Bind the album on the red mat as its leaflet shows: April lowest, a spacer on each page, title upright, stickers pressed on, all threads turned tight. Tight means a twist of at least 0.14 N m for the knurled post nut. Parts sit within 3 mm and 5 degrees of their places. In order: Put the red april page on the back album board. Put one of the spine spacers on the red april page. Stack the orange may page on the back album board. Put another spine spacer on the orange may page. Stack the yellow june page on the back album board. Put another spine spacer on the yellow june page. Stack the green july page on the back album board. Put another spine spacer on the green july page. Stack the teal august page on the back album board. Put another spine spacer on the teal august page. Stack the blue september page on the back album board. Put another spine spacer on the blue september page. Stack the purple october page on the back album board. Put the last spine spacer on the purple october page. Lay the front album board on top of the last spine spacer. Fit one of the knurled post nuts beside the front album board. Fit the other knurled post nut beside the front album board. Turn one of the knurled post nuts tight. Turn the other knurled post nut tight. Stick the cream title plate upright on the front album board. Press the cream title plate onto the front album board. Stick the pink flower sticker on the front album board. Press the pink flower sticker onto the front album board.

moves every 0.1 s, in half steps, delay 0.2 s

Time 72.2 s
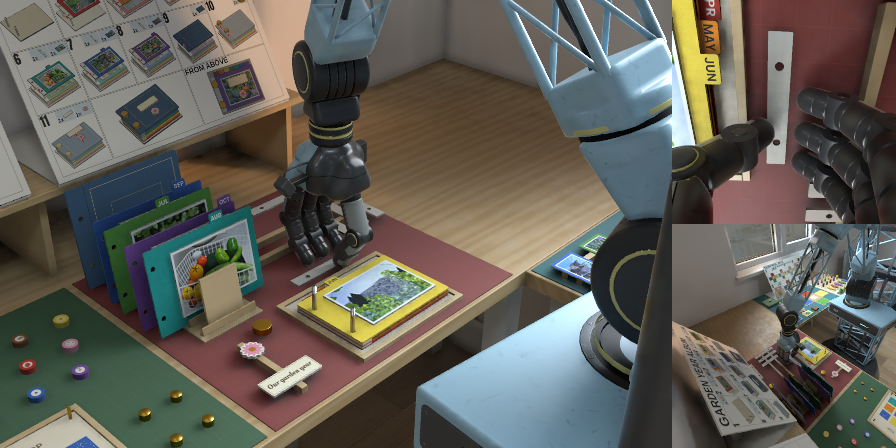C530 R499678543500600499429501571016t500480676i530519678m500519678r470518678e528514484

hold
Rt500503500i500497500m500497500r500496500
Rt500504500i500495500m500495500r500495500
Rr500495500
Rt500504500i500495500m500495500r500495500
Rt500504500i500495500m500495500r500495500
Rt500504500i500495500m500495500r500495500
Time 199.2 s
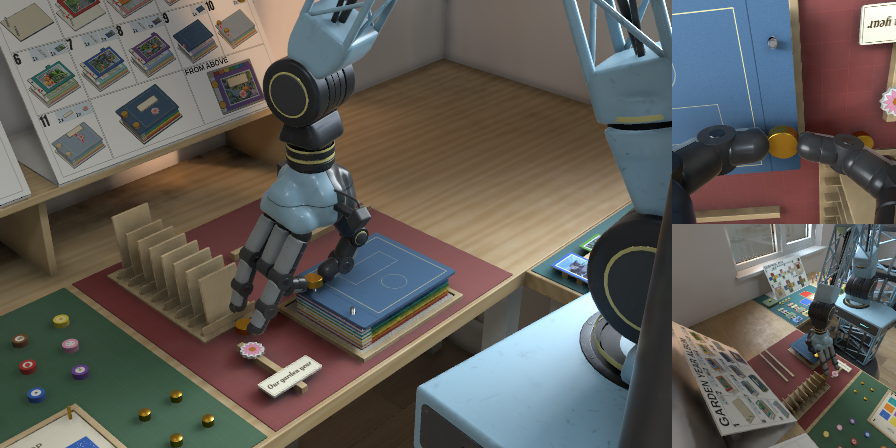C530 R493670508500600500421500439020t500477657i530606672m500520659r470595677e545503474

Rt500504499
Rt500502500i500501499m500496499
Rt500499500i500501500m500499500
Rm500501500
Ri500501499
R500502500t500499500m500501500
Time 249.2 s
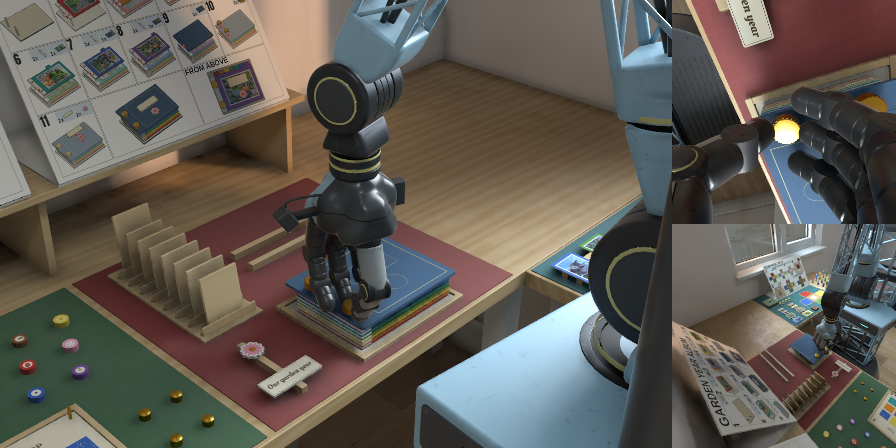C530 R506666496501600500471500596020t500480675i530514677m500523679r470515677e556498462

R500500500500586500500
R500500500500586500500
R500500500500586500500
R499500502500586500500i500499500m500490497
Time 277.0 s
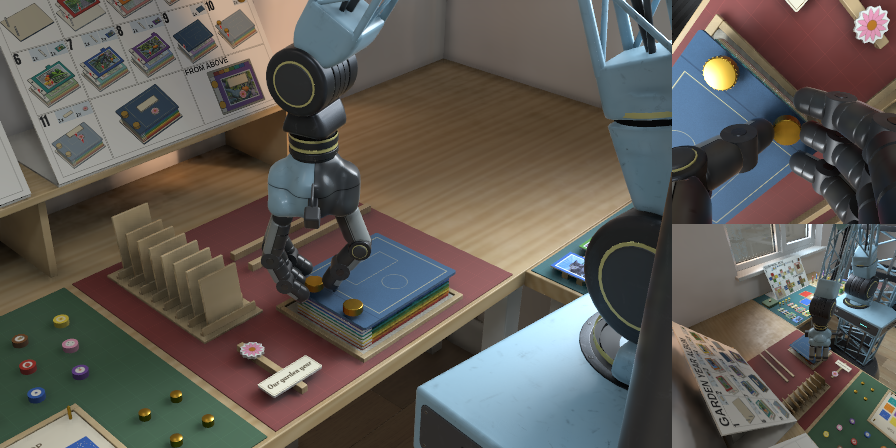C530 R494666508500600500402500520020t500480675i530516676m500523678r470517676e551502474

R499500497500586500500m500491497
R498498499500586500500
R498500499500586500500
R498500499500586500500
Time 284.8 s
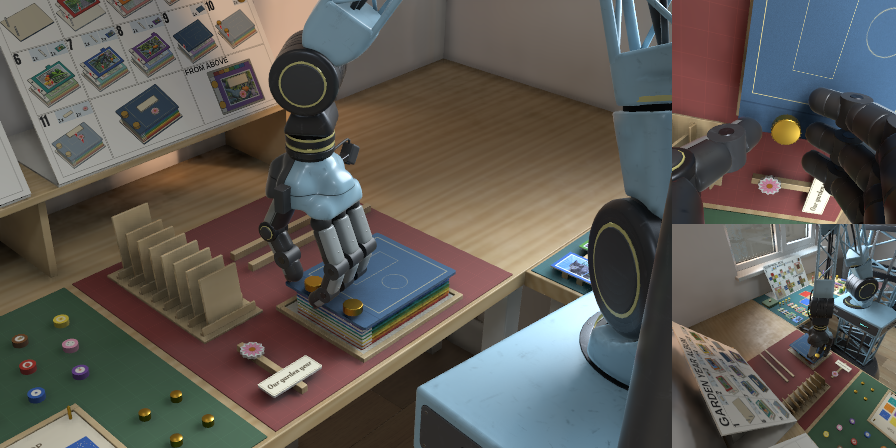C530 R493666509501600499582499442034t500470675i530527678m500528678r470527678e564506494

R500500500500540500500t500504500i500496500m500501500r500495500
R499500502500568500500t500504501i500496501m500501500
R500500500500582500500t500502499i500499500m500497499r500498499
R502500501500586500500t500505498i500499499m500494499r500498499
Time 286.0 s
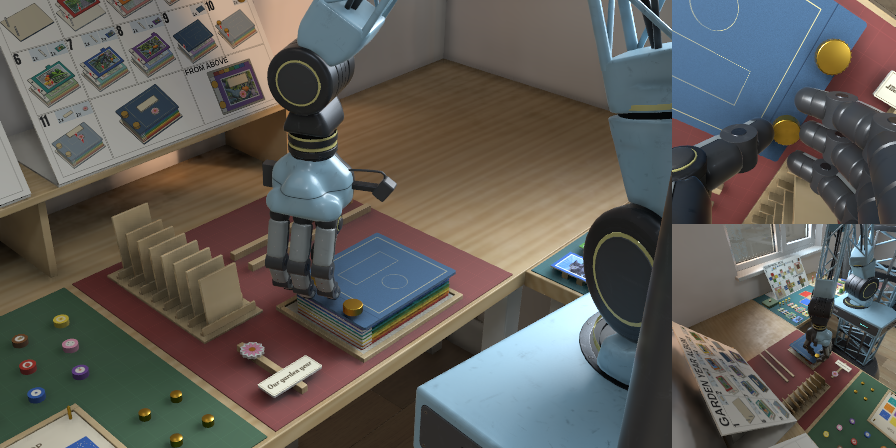C530 R494666509500600499454499411020t500480675i530517677m500523679r470514677e556503481

R501498498500586500500i500499500m500491498
R501498498500586500500
R501500498500586500500m500491497
R501500498501586498500
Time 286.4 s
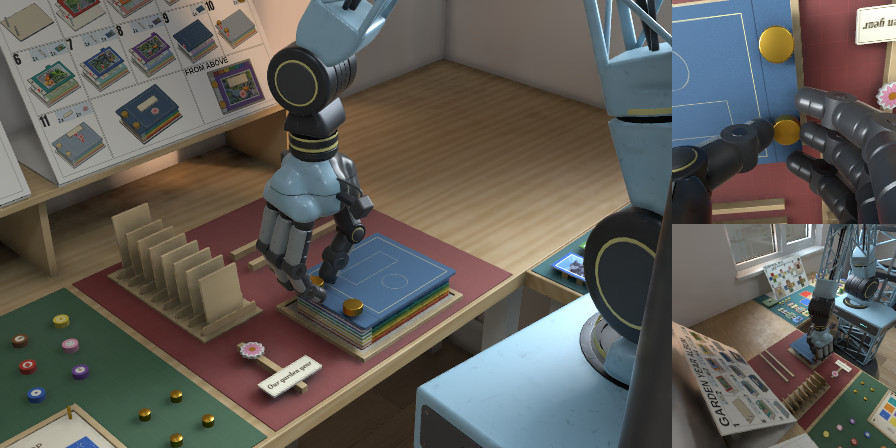C530 R494666509500600499415500447020t500480675i530516677m500523679r470514677e554502478

R501500498500586500500m500490497r500499500
R501500498500586500500
R500500500500586500500
R498500499500586500500
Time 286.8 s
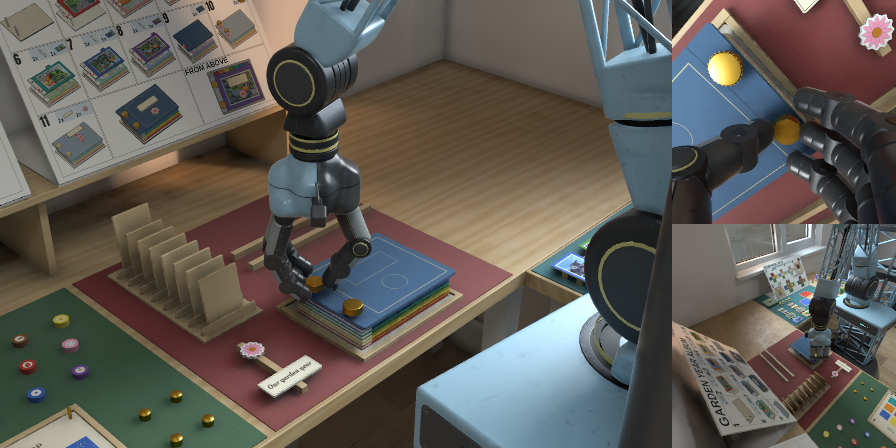C530 R494666508500600500400500505020t500480675i530515677m500523679r470513677e551502475

R500500500500584500500
R500500500500586500500
R498500499500586500500
R498500499500586500500
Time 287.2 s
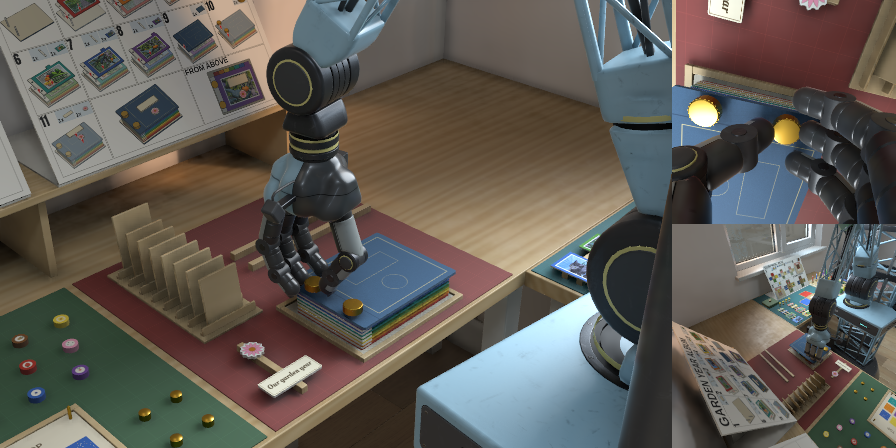C530 R494666508500600499425500567020t500480675i530515677m500523679r470513677e548502471

R500500500501586498500
R500500500501586498500
R498500499500586500500
R500498500500584500500
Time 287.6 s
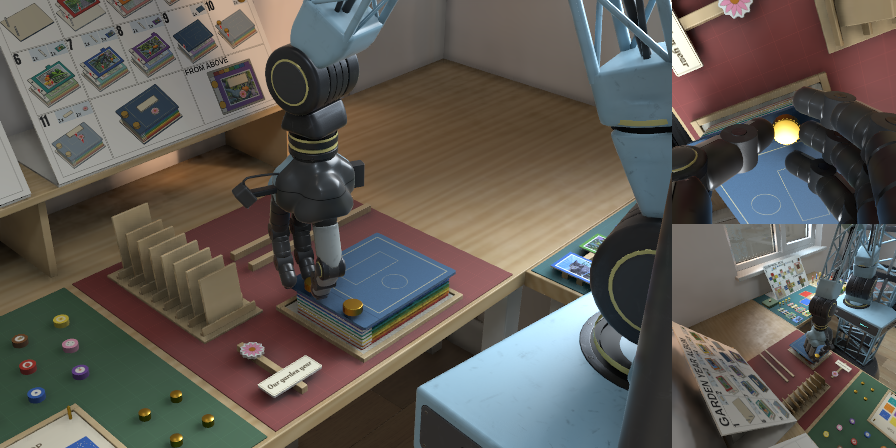C530 R494666508501600500477501597020t500480675i530515677m500523679r470513677e546502467

R500498500500582500500
R499500502500578500500
R499500502500576500500e495500498
R499500502500574500500
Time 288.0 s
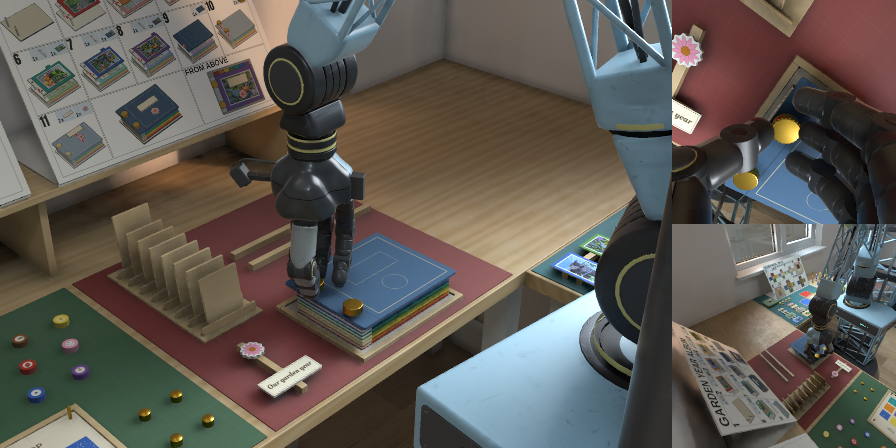C530 R494666508501600499529501596020t500480675i530515677m500522679r470513677e544502465

R499500502500574500500e501500503
R498500499500574500500
R499500502501574498500e502500501
R500500500501574498500
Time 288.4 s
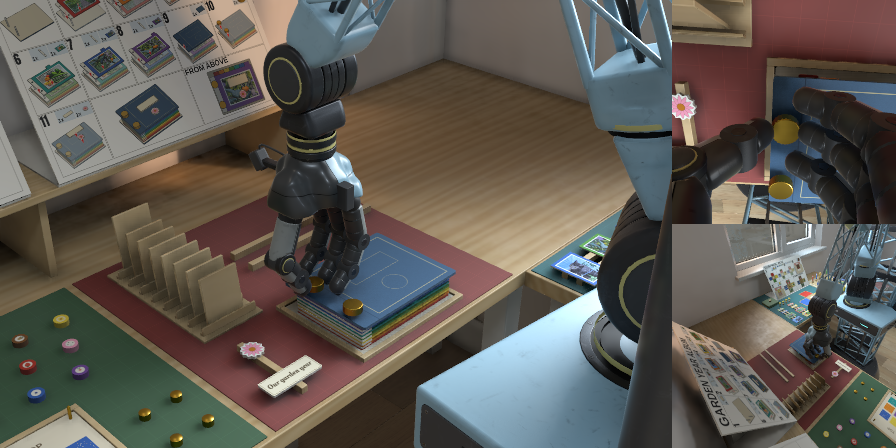C530 R494666508500600499574500568020t500479675i530515677m500522679r470513677e543502464

R499500502500576500500e500500500
R500500500500576500500e500498500
R501500503500574500500e501498503
R499500502500574500500
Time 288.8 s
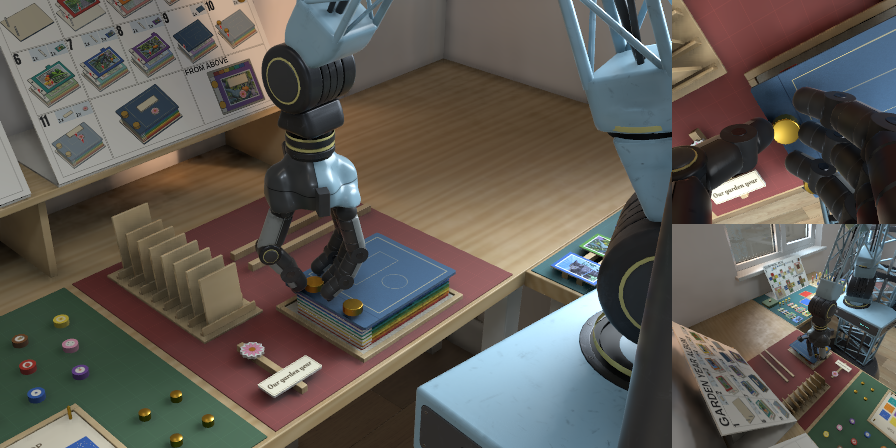C530 R493666508500600499599500514020t500480675i530515677m500522679r470513677e543502464

R501500503500576500500e500500500
R500500500500566500500
R501500503500540500500
R500500500
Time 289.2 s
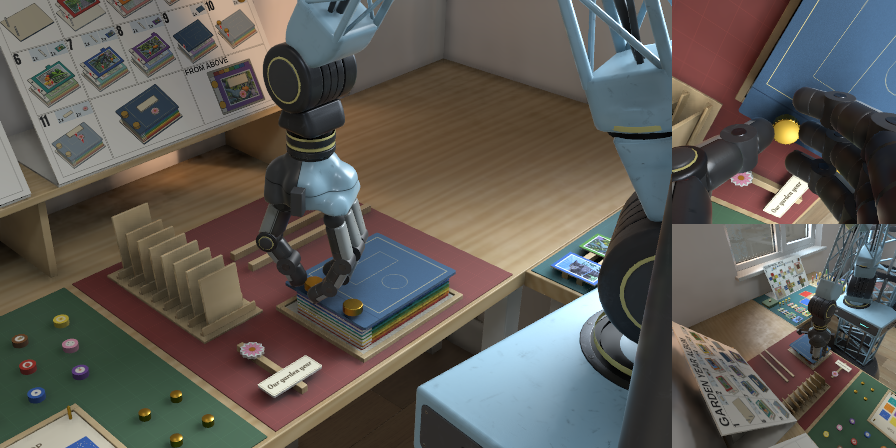C530 R493666509500600499593499463020t500480675i530515677m500522679r470513677e543502464

hold
hold
R500500500500496500500t500504499m500493498
R500500500500492500500t500501500m500498500
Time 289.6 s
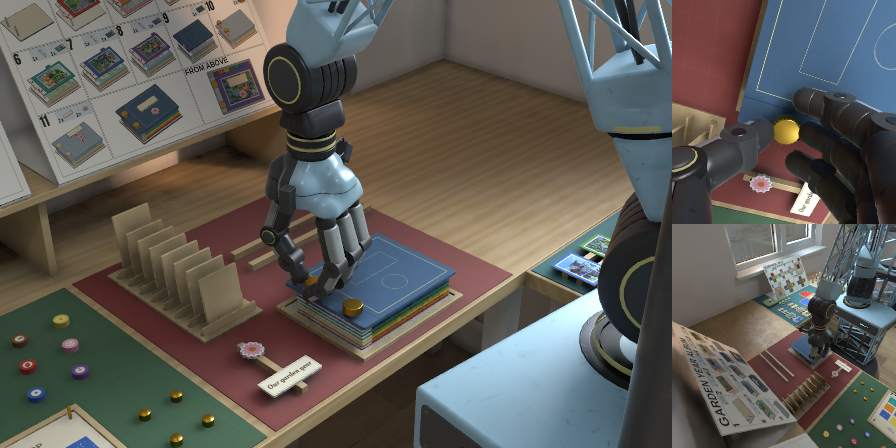C530 R494666509500600499588499452020t500480675i530515677m500522679r470513677e542502464

R500500500500490500500t500499500m500501500
R500500500500484500500i500501500r500501500
R500500500500456500500t500499500i500502500m500501500r500502500e510498513
R501500498500424500500t500499500m500501500
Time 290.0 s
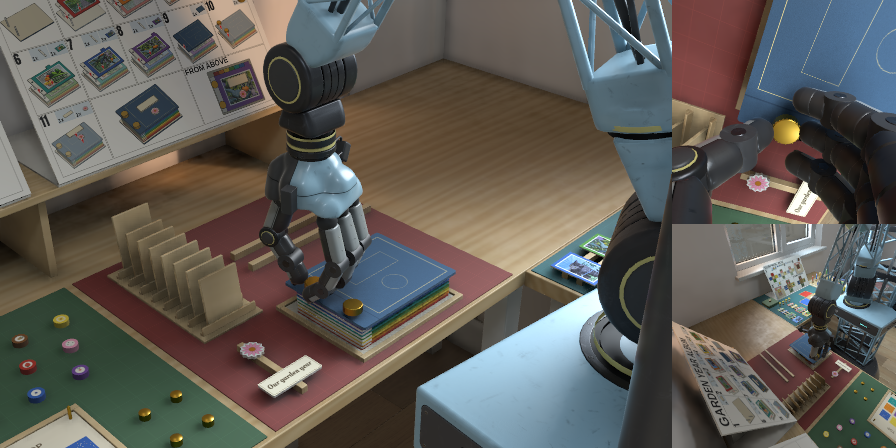C530 R493666509500600499590500456021t500479675i530515677m500523679r470513677e543502464

R501500498500408500500t500496500i500505500m500504500r500505500
R499500497500404500500t500491500i500509501m500506499r500511501
R501500498500404500500t500490500i500510501m500504499r500513501
R500500500500404500500t500494500
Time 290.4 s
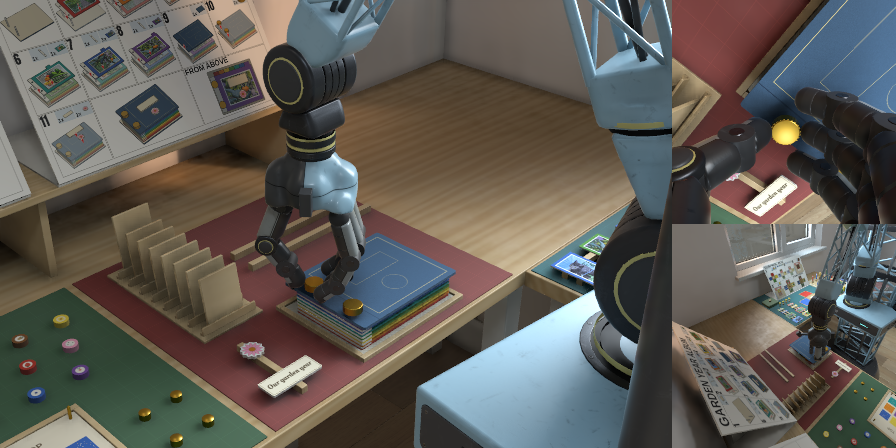C530 R493666508500600499600500500025t500477675i530518677m500525679r470515677e545502467

R501500498500406500500
R501500498500406500500i500502500
R503500499499404502500r500501500
R502498501499404502500i500501500
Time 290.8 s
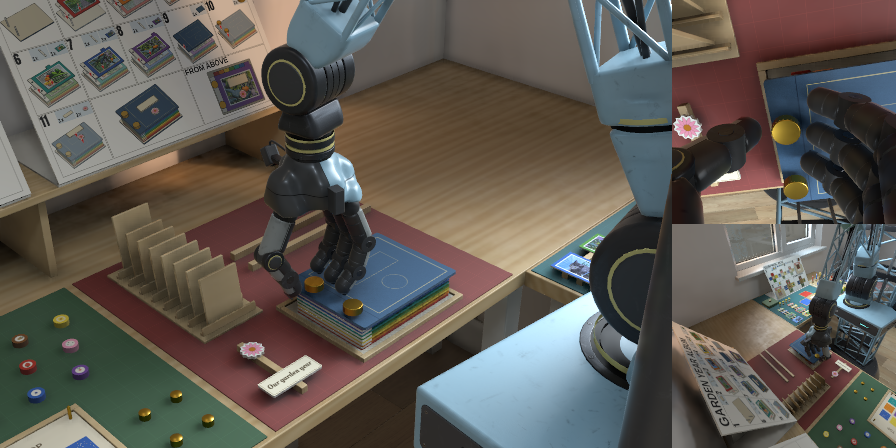C530 R493666508501600500578500563037t500469675i530527678m500529678r470527678e547502470

R502498501500404500500
R503500499500404500500
R503502499500404500500e517502525
R502500501500406500500
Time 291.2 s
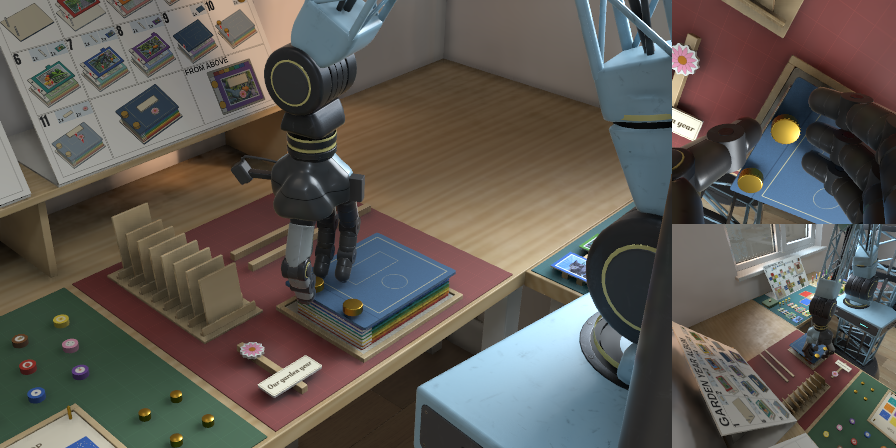C530 R494666508501600500513500599037t500469675i530528678m500529678r470528678e550502474

R502500501500406500500
R502500501498404499500
R502500501498404499500
R501500503500404500500
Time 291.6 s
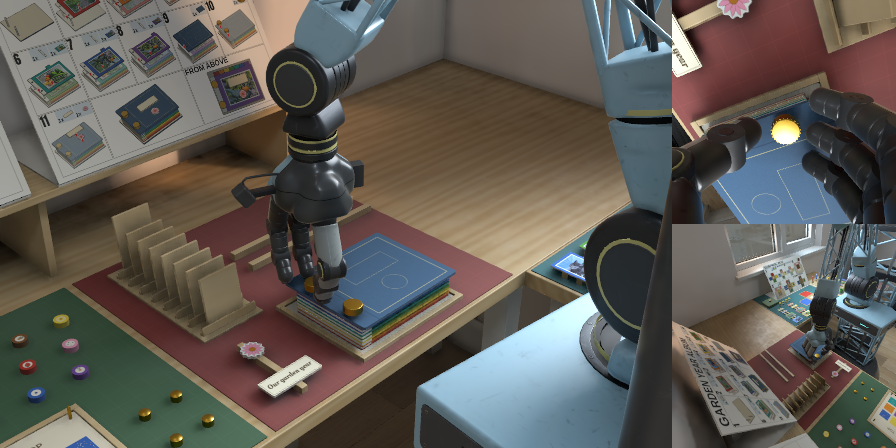C530 R494666508500600500455500590037t500469675i530528678m500529678r470528678e553502477

R502500501499406502500
R502500501500406500500
R501500503500404500500
R499500502500404500500
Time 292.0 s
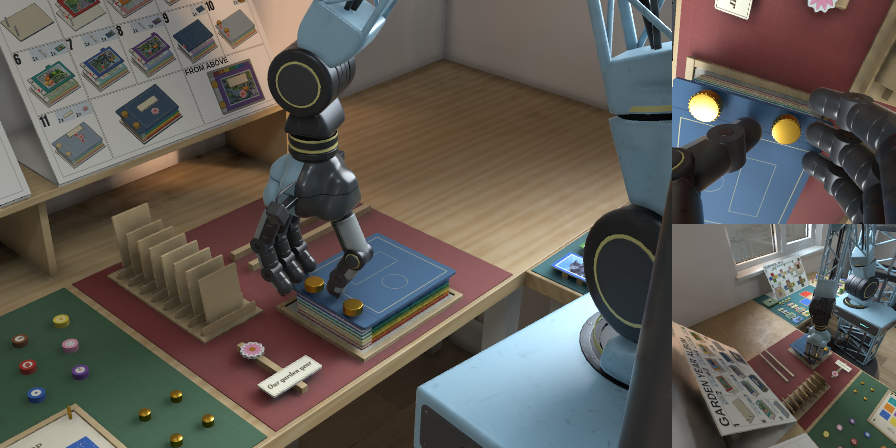C530 R494666508500600500409500542037t500469675i530528678m500529678r470528678e556503482

R499500502500404500500
R499500502500406500500
R499500502500406500500e522510538
R499500502498406499500
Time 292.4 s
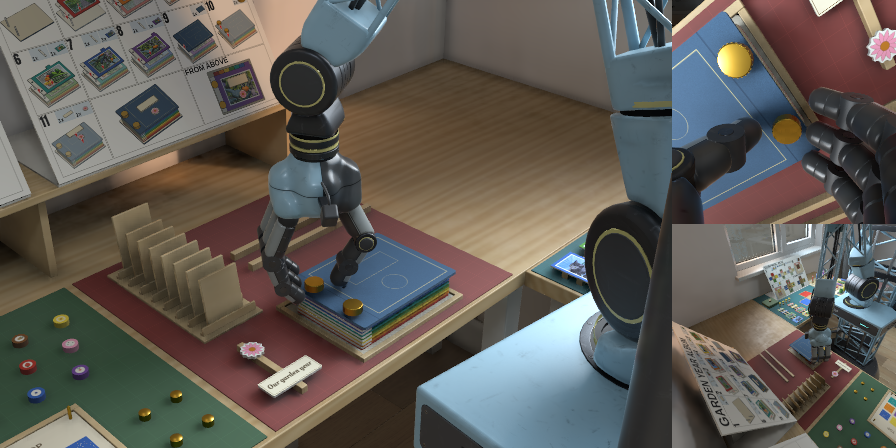C530 R494666509500600500406500467037t500469675i530528678m500529678r470528678e560504488

R499500502500412500500
R498500499499418502500e510506513
R500500500499422502500e501500498
R500500500500424500500e497500497
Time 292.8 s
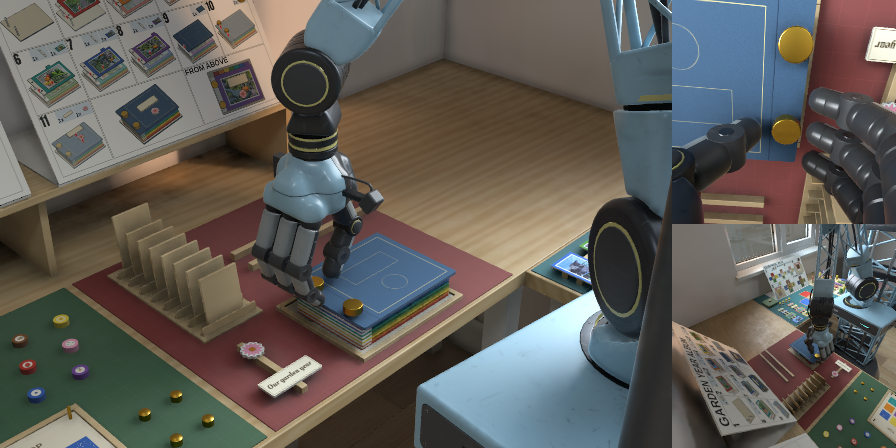C530 R494666509501600500439500421037t500469675i530528678m500529678r470528678e564506494

R499500502500424500500e495500496
R499500502500424500500
R498500499500424500500e499500502
R498500499500424500500e497498497
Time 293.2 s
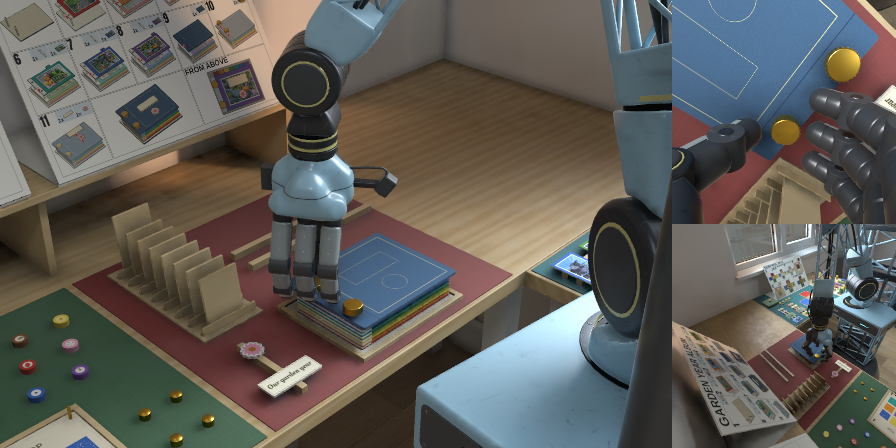C530 R494666509500600499489499401037t500469675i530528678m500529678r470528678e564506494

R497500497500424500500e497498497
R500500500500424500500e503502503
R500500500500424500500e503500503
R500500500499424502500e500498500
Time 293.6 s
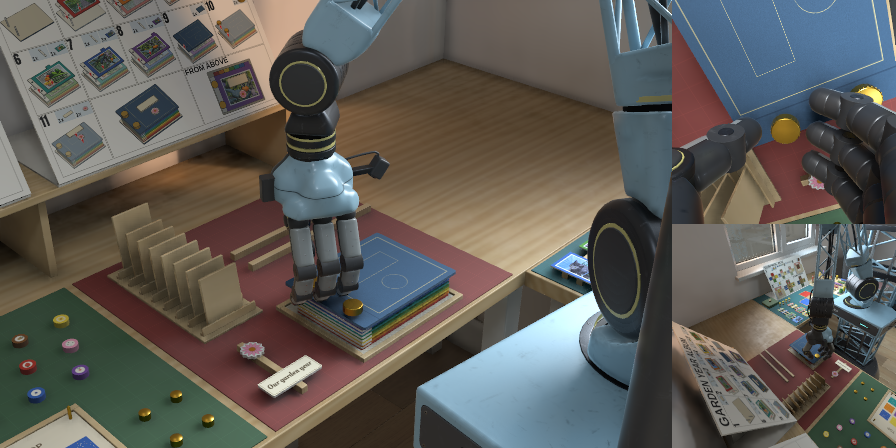C530 R494666509501600499548499412037t500469675i530528678m500529678r470528678e563506494

R498500499499440502500
R500500500500470500500
hold
R500498500500500500500
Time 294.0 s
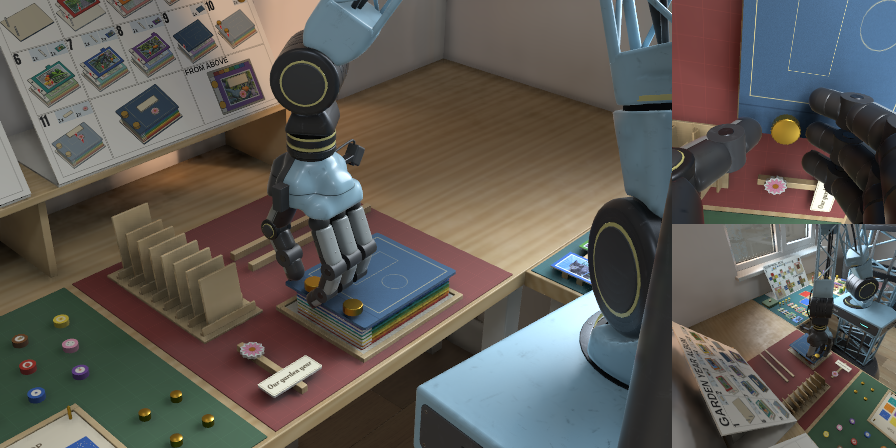C530 R493666509500600499582499443037t500469675i530528678m500529678r470528678e564506495

R500500500
R500500500
Rt500501500i500499500m500497499r500499500
R500500500500504500500t500504500i500495500m500494499r500496500
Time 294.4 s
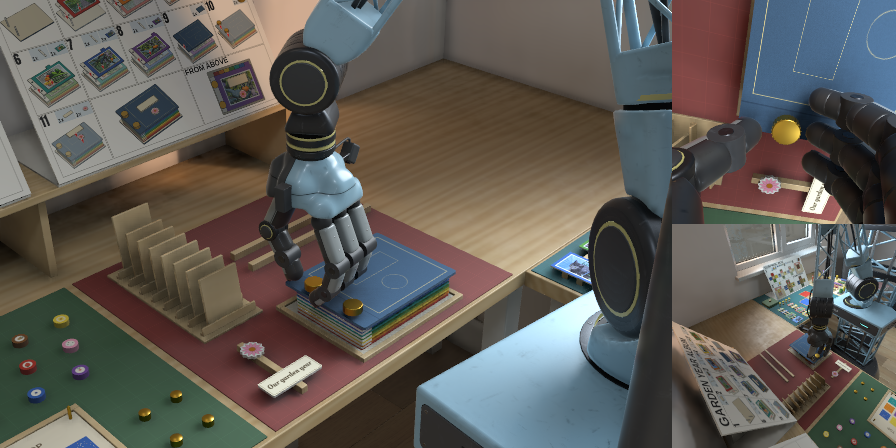C530 R494666509500600499583499444037t500469675i530528678m500529678r470528678e564506495

R500500500500508500500t500508500i500492500m500491499r500492500
R500500500500510500500t500510500i500490500m500496500r500490500
R500500500500514500500t500504500i500495500m500500501r500496500
R502500501500540500500t500504500i500496500m500502500r500496500
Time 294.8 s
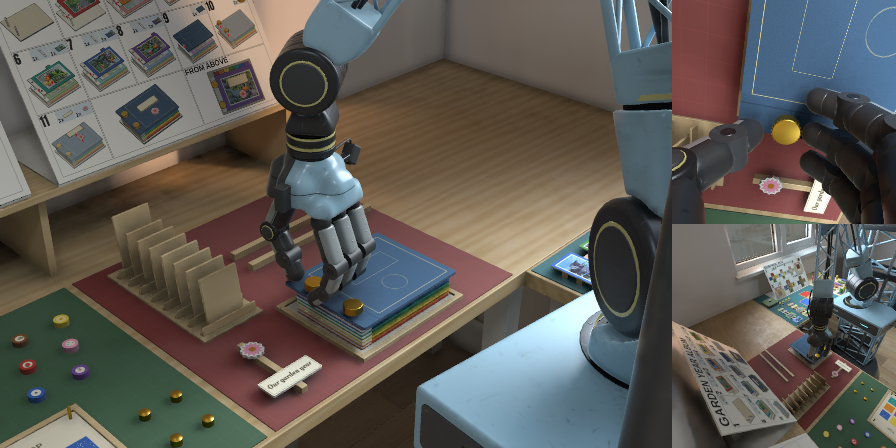C530 R493666509500600499581499441027t500474675i530523678m500524678r470523678e563506495

R502500501500568500500t500500501i500500499m500499500r500501500
R502498501501582498500t500504499i500498499m500496499r500498499
R502498501501586498500t500507498i500497499m500494499r500497499
R502500501500586500500t500508497r500496499
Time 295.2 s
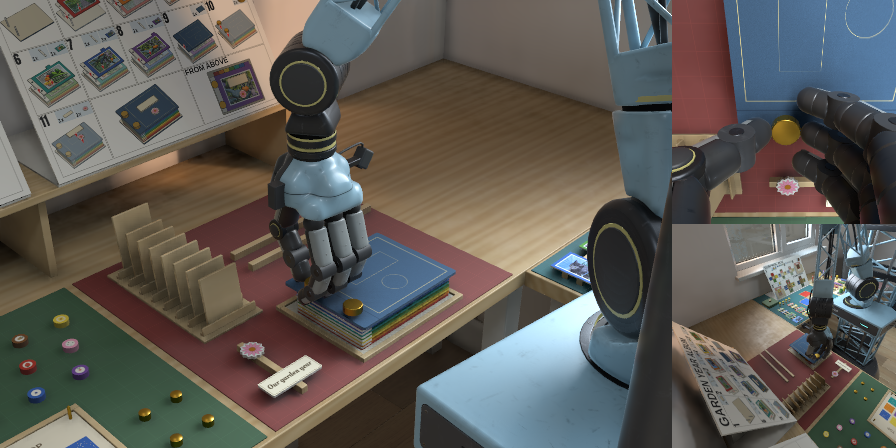C530 R494666509500600499557499417024t500477676i530518677m500524678r470519678e561505491

R502500501500586500500i500497500m500494499
R502500501500586500500r500497500
R500500500501586498500i500498500m500493498
R501500498501586498500
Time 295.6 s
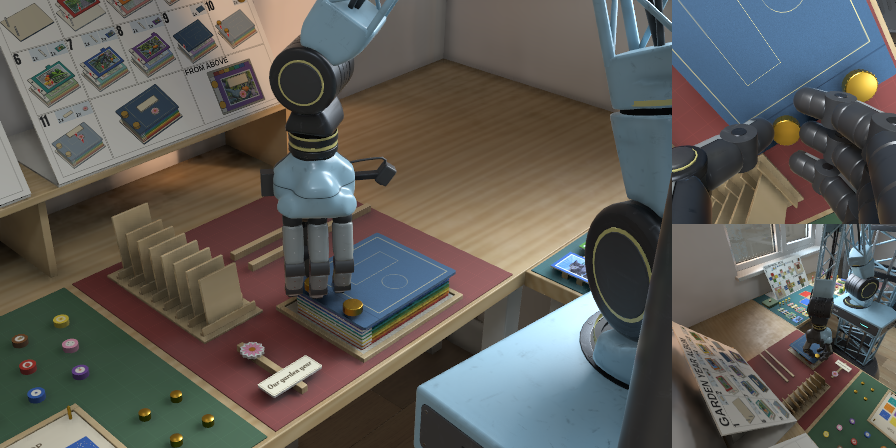C530 R494666509500600499499499400020t500480675i530515677m500523678r470516677e558503485

R500500500500586500500m500492498
R500498500500586500500i500499500
R501498498500586500500
R501500498501586498500
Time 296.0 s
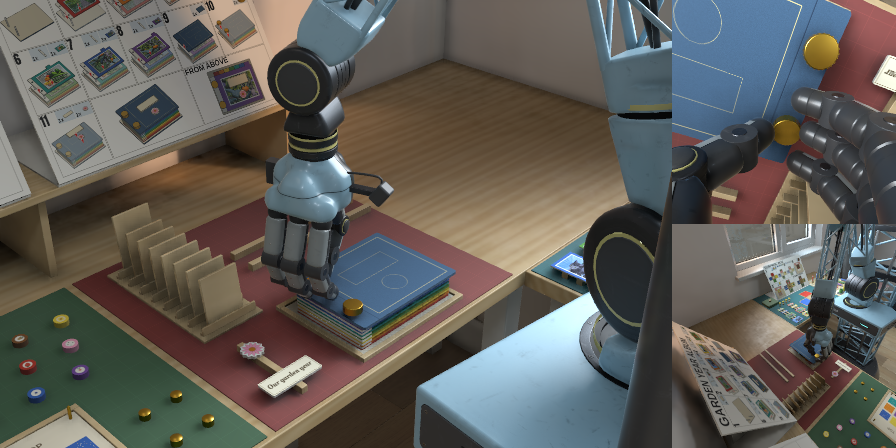C530 R494666509500600499448500414020t500480675i530514677m500523678r470514677e555503482

R503500499500586500500t500506499r500499500
R500500500500586500500
R500500500500586500500
R500500500501586498500i500499500m500490497
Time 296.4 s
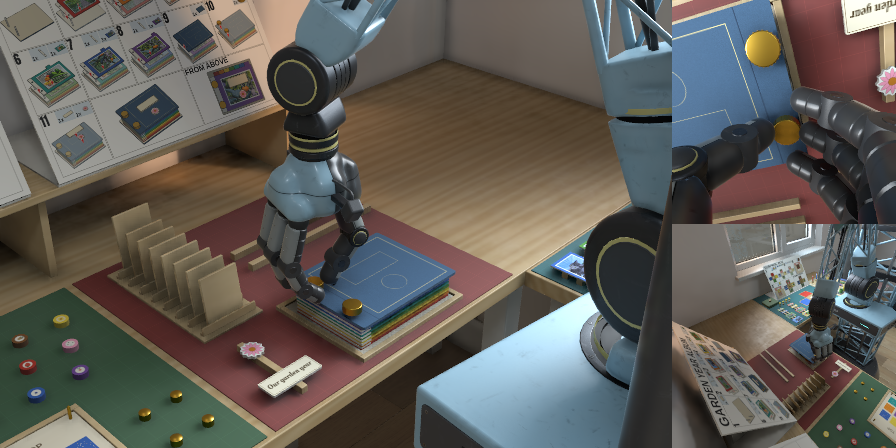C530 R494666509500600499408500460020t500480675i530513677m500523679r470514677e553502478

R501500498500586500500m500492498
R501500498500586500500t500504499
R500500500500586500500t500503499i500501500m500493498r500501500
R500502500501586498500t500501500
